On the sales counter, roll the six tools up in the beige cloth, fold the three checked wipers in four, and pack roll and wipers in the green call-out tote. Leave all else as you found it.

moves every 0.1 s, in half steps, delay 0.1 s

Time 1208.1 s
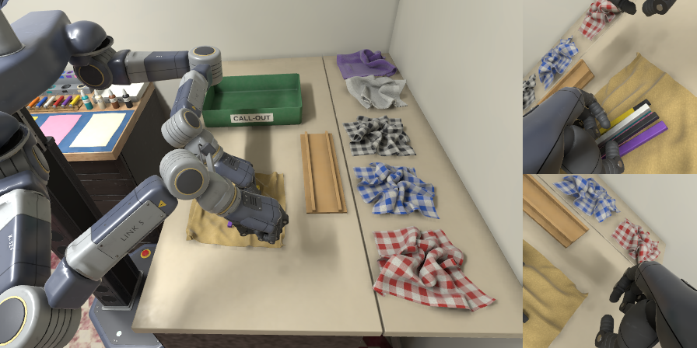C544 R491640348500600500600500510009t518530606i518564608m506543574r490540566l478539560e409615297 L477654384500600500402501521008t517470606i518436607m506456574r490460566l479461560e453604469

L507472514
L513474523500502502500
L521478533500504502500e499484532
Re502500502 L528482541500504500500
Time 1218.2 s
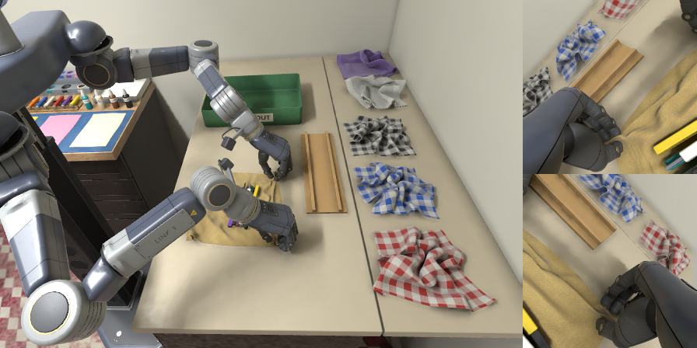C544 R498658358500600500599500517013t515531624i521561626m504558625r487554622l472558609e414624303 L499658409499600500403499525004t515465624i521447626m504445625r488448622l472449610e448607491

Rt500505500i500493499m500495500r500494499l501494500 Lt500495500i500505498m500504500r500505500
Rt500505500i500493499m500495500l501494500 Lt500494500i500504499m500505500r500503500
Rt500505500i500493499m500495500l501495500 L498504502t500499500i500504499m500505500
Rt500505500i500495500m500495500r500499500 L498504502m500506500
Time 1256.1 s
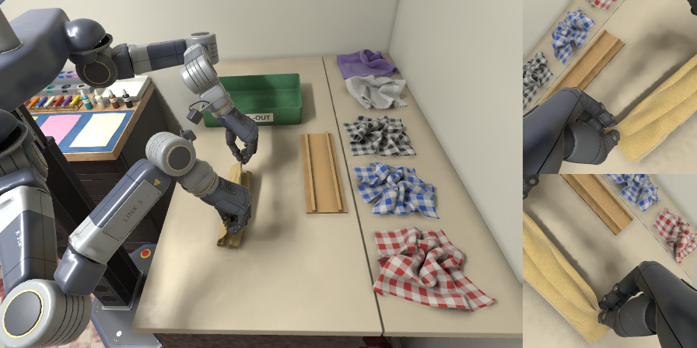C544 R473645362482598497597518516000t515540625i522552626m505553626r487547622l473549610e412616300 L476643412482598504405481524000t519451621i521439627m505453621r488451622l472448609e447602494

R512506498500500504500 L514508501502500504500
R512506498500500504500 L514506499
R514504501 L514506499500500502500
R514504501498500504500 L512506498502500504500
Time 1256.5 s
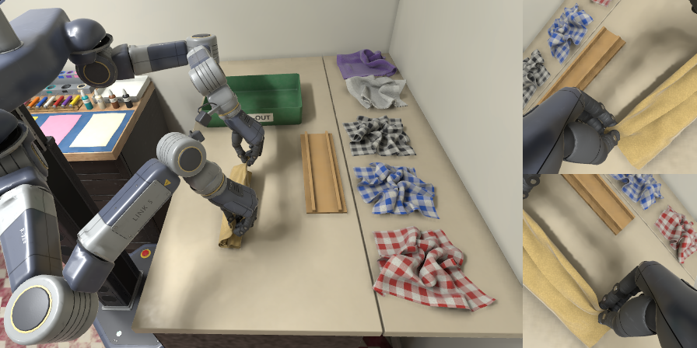C544 R476646362479598497596522516000t515540625i522552626m505553626r487547622l473549610e414615301 L479644412479598505405479524000t519451621i521439627m505453621r488451622l472448609e448602492

R512506500 L512506500
R512506500500500502500 L512506500500500502500
R510506500500500502500 L510508500500500502500
R508506500500500502500 L510508500502500502500
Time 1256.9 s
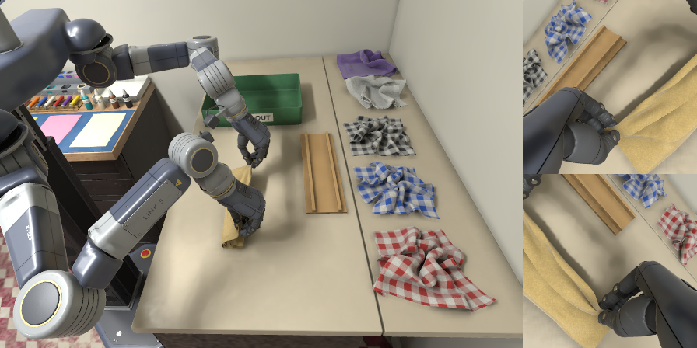C544 R479647361476597496596524516000t515540625i522552626m505553626r487547622l473549610e417615303 L483646412477597506406476524000t519451621i521439627m505453621r488451622l472448609e449603491

R508506500500500502500 L508508500
R508508500 L508508500500500502500
R508508502498500502500 L508508500
R508506500 L506508500
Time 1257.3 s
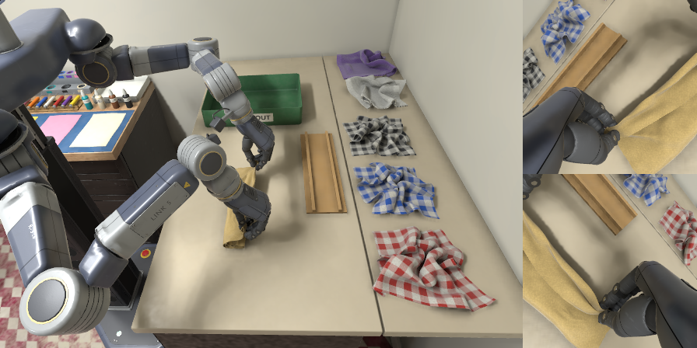C544 R482650361474597496595526516000t515540625i522552626m505553626r487547622l473549610e419616304 L485648412475597507406474524000t519451621i521439627m505453621r488451622l472448609e449604489

R506506500500500502500 L506508500500500502500
R504506502 L506506500
R504504502 L506504500
R504502500 L504504500
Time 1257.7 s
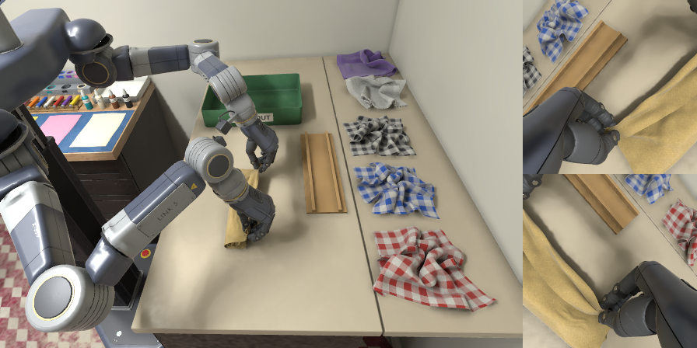C544 R483651361473596495595528516000t515540625i522552626m505553626r487547622l473549610e420616305 L487650411474596507407473524000t519451621i521439627m505453621r488451622l472448609e449605488

R502502500
L498500502
hold
hold
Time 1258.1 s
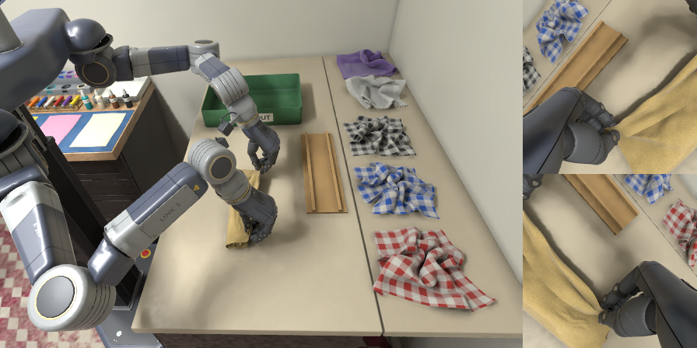C544 R484652361473596495595527516000t515540625i522552626m505553626r487547622l473549610e420616305 L488651411474596507407473524000t519451621i521439627m505453621r488451622l472448609e449605488

hold
R498498502500500502500
hold
hold
R498500500 L498500502502500502500
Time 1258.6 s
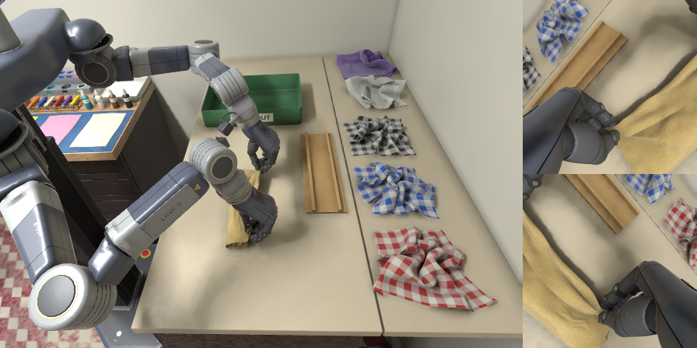C544 R484652361472596495595528516000t515540625i522552626m505553626r487547622l473549610e420616305 L488651411474596507407473524000t519451621i521439627m505453621r488451622l472448609e449605488

L498502502
R498502502 L498504500
R498504502 L498506500e500500500
R496506502 L498508502e500496502
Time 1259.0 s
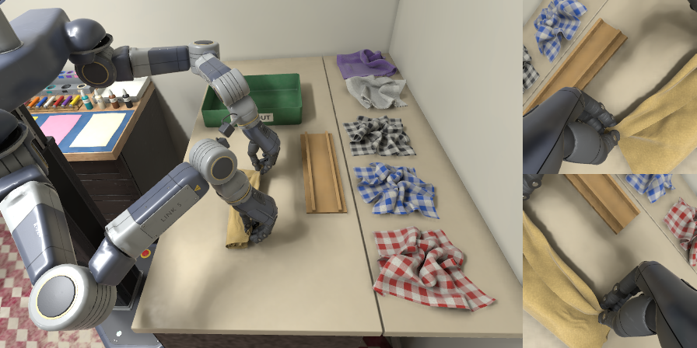C544 R484652361472596495595528516000t515540625i522552626m505553626r487547622l473549610e420616305 L488652411473596507407472524000t519451621i521439627m505453621r488451622l472448609e449605488

R496508502 L498508502e500500500
R498508502 L498510502
R498508502 L498510502
R498506502 L498508502
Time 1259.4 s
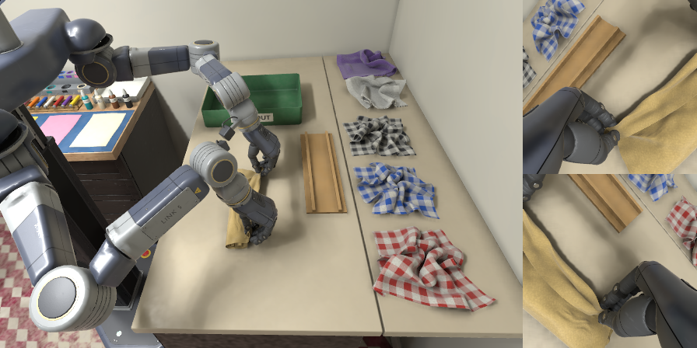C544 R484654361472596495595528516000t515540625i522552626m505553626r487547622l473549610e420617306 L488654411473596507407472524000t519451621i521439627m505453621r488451622l472448609e449606488

R498504502 L498506500
Re502496500 L498504500
hold
hold
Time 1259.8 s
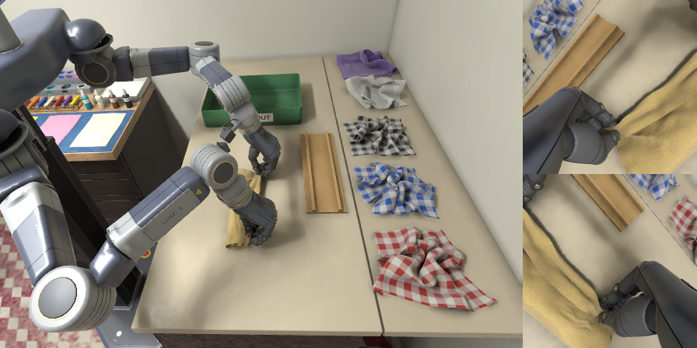C544 R484655362472596495595528516000t515540625i522552626m505553626r487547622l473549610e419617305 L488655411473596507407472524000t519451621i521439627m505453621r488451622l472448609e449606488

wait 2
Rt505538479i496478489m500489494r500501500l499501500 Lt501477487i498524490m500501500r500499500l500499500
Rt503520490i498492496m499499497r500508500l498508501 Lt499492496i499513495m500493502r499492500l499493501
Rt501496498i499510500m499510499r499516500l498516501 Lt496514502i497498498m499483503r500487500l499487500
Rt500485499i499515500m499514499r500517500l500518500 Lt496525504i492490499r500485500l500484500
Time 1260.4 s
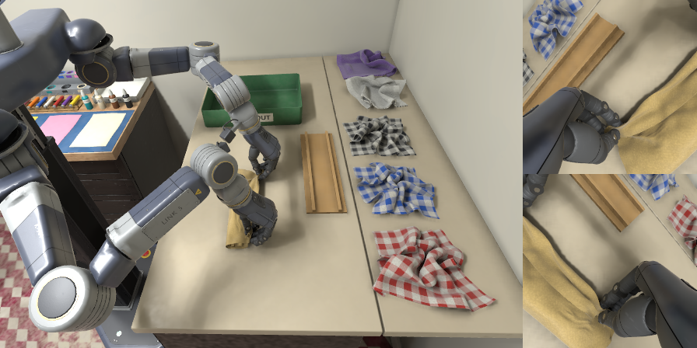C544 R484655362472596495595528516000t515540624i522553626m505555625r487551622l471553610e419617305 L488655411473596507407472524000t518450620i527441626m505451622r487447622l471445610e449606488

Rt500482500i499518500m500514500r501511500 Lt497529505i496490499m500485503r501490499l501489499
Rt500485501i499511499r501508500l501505499 Lt498518503m500489502r500492500l501492500
Rt500495500i500503499m500503500l501504499 Lt500506500i500497500m500494501r500495500l501496500
Lt500499500
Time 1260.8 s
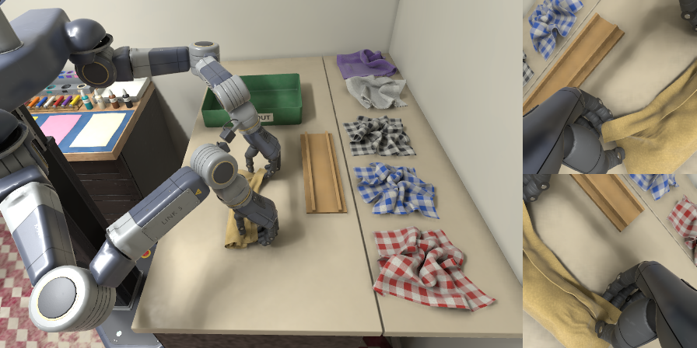C544 R484655362472596495595528516029t515525624i521569626m504569625r488565622l472568610e419617305 L488655411473596507407472524028t515476624i520431625m504434625r488435621l472431609e449606488

Rt500501500m500499500 Li501501500
Rt500501500i500501500m500501500r500499500l500499500 Lm500501500
Rt500507499i500498499m500499500r500496500l500496500
Rt501514498i499494499m500498500
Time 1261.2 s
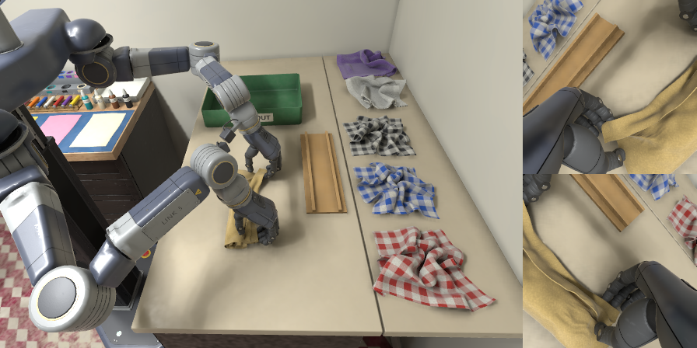C544 R484655362472596495595528516029t515525624i521569625m504569625r488568622l472570609e419617305 L488655411473596507407472524029t515475624i521431625m504431625r488431622l473429609e449606488

Rt502519495i499491498m500495499
Rt501514496l500498500
Rt500504499i500497500r500497500l500497500
Rt499496502i500501501m500499500l500497500
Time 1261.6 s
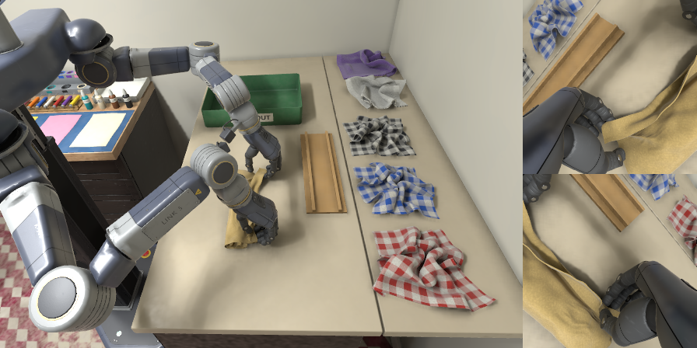C544 R484655362472596495595528516005t516543620i520560623m504565624r488564622l472566609e419617305 L488655411473596507407472524028t515475624i521431625m504432625r488431622l473429609e449606488

Rt499493503m500500501r500497500l500497500
Rt499493503r500498500
Ri501501501r500498500l500498500
Rt500497501m500499500r500498500l500498500
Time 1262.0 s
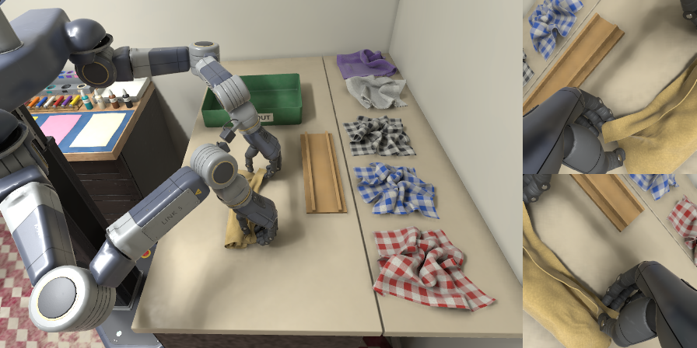C544 R484655362472596495595528516014t515535624i521562625m504565625r488560622l472562609e419617305 L488655411473596507407472524028t515475624i521431625m504432625r488431622l473429609e449606488

hold
Rt500499500r500498500l500498500
Rt500499500r500499500l500499500 Lt500503500i500497500m500497500r500497500l500497500
R498498498t500496500i500503500m500502500r500504500l500504500 L498498504
R498498496500500498500t500491501i500506500m500505501r500509500l500509500 L498498506m500497500
R498496494500500496500t500490501i500508500m500507501r500512500l500512500 L498496508498500498500
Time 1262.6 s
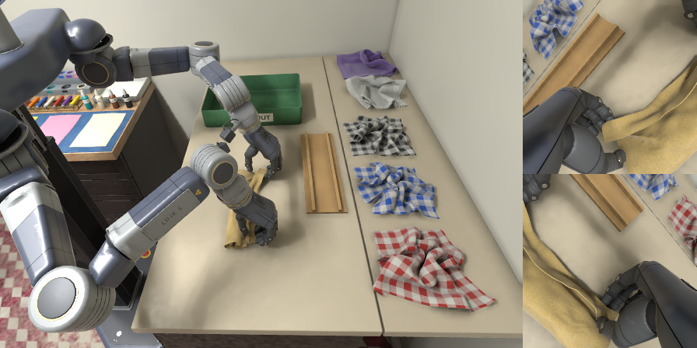C544 R484655361472596495595528516018t515532624i521564625m504565625r488561622l472563609e419617305 L488655412473596507407472524033t515477624i521429625m504430625r488429622l472427609e449606488

R498494492500500496500r500509500l500509500 L500496510498500496500
R498494488500500494500t500496500m500503500 L501494514498500494500
R499494484500500494500t500498500 L501494518498500494500
R499494482500500494500 L499494522498500494500
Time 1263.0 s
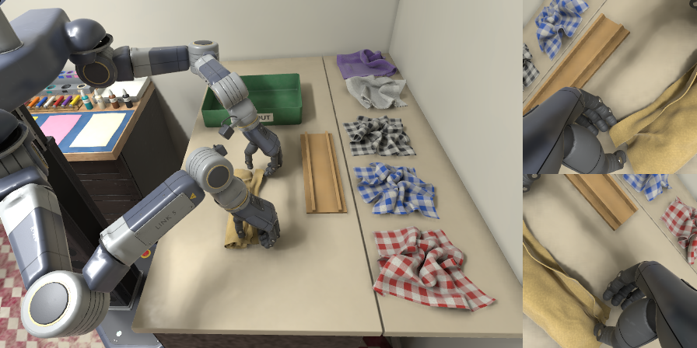C544 R484654359476597496596524516033t515523624i521571625m504571626r488571622l472573609e417618304 L488654414476597506406475524034t515478624i521429625m504429625r488428622l472426609e448607491

R499494480500500494500 L499494522498500494500
R499494478502500494500 L501494522498500496500
R497494478 L501494524498502496500
R497492476500500496500 L501490524498502494500
